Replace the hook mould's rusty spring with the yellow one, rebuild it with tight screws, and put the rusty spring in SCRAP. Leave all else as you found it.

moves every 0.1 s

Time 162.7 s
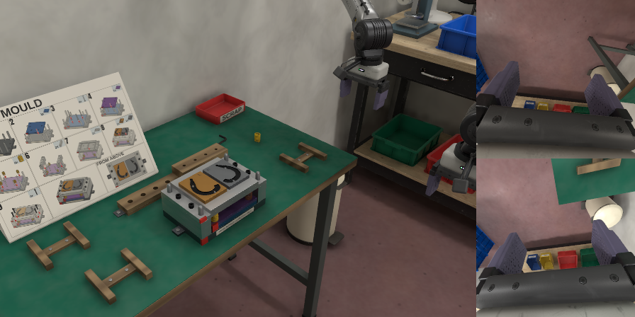C534 R586632527500600500429500571094e576549599 L613640428500600500429500571094e684600387

hold
B500498496
B500491487
B500482474
B501473460
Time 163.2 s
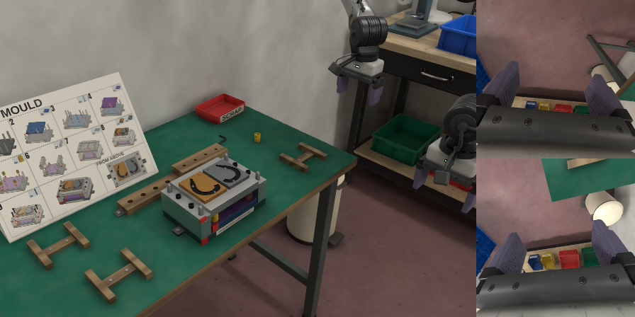C534 R584633536500600500433500575094e577549606 L606640436500600500433500575094e677600391

B502466449
B503459441
B505454433
B508451428
B511450426
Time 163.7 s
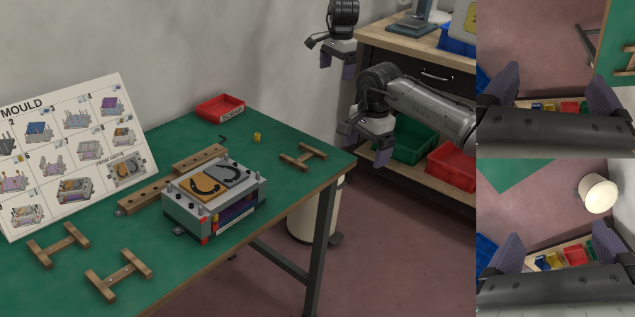C534 R577632579500600500454500589094e587549647 L573640477500600500454500589094e634600414

B514451426
B516455429
B517459434
B517464442
B515471451
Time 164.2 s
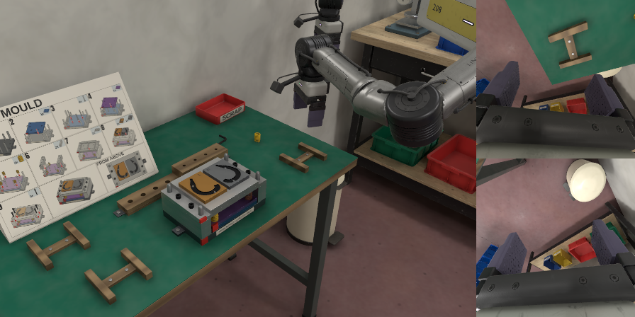C534 R576632620500600500477500597094e603549684 L547640522500600500477500597094e589600447

B512478462
B509486474
B505494487
hold
hold
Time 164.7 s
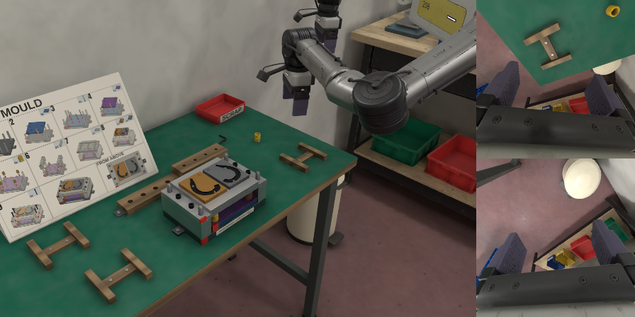C534 R577633629500600500483500599094e610549694 L542640533500600500484500599094e576600459

hold
hold
hold
hold
R491498492500498500496 L501490494502499501496
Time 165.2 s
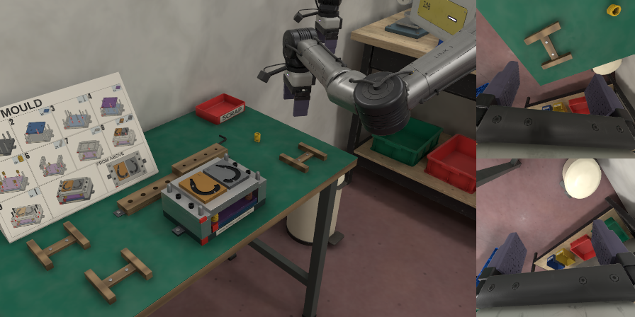C534 R577632629500600500483500599094e610549693 L542640533500600500483500599094e576600459

R480496484500496500490 L501480487505497503489
R474496477500494500500 L501473481506496504500
R472495475500493500500 L501470480506495504500
R468494473500492500486 L500466480508495505492
R462493470500491500500 L500461477509494505500
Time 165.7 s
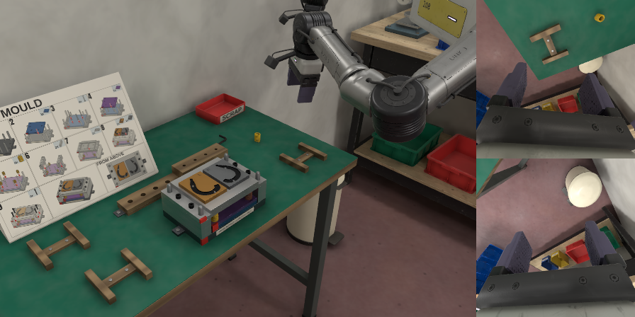C534 R561629616500600500471500596077e608591685 L543623523491599513476485596075e580596446

R459492465500491500494e451532464 L501458473510494505493
R458491464500491501500e446509468 L502457472510494505500
R458491466501491501493e447496471 L502456474511493505492
R459492466500490500500e450490471 L501457475511493505500
R459491465500490500493e453484471 L501456473511494505493
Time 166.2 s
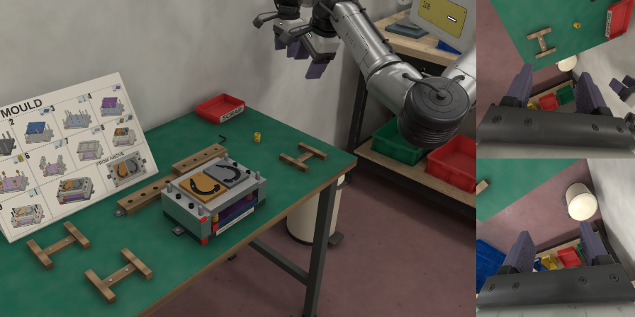C534 R538625596501600500454500589059e580597667 L544599508478593530467464587056e588589429

R459491466500491501500e457484469 L502456472511494504500
R459491466499491501494e462487467 L502456473511494504492
R460492466499491500500e466491464 L502457474511495504500
R460492466500491500493e468489462 L501456473512495504492
R459492465500490501500 L501455472512494503500
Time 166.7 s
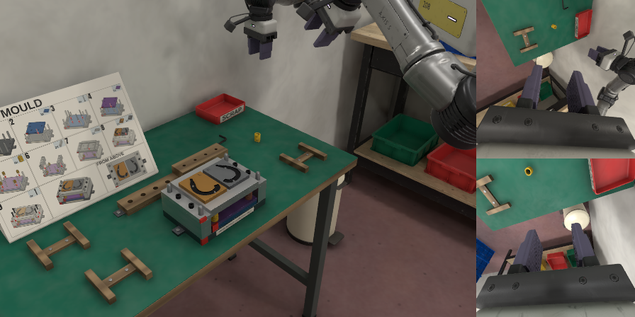C534 R516620577501600501439500579043e559590648 L545574492467582547462443573037e598581415

R459491465499490501493 L502457473512494503494
R459492466499491500500 L502459475511495503500
R460492467500491500494 L501465479510496503497
R461492468500491501500 L500474484507498502500
R467494472499492501500 L501485490504499501500
